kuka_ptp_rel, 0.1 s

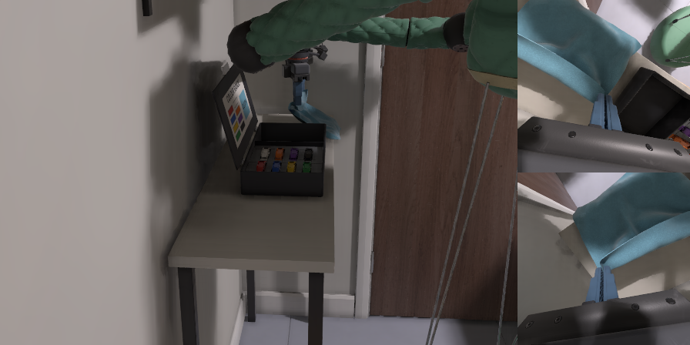R joints 50 31 -51 75 54 -95 12, 912 -273 111, 0 0 -100, -31 95 0, 3. L joints 64 13 -82 80 -115 87 -60, 801 -119 114, -1 0 -100, -81 59 0, 2. Torso joints 887. Base. Camera -383 1341 593, 63 -69 -35, -74 -67 -2

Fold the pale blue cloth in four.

R: PTP_REL {A1 0.60, A2 -1.12, A3 -0.18, A4 -1.69, A5 -0.32, A6 0.33, A7 -0.39}
R: GRIP(0.0)
L: PTP_REL {A1 0.16, A2 0.07, A3 0.03, A4 -1.05, A5 0.19, A6 -0.36, A7 -1.04}
L: GRIP(0.5)
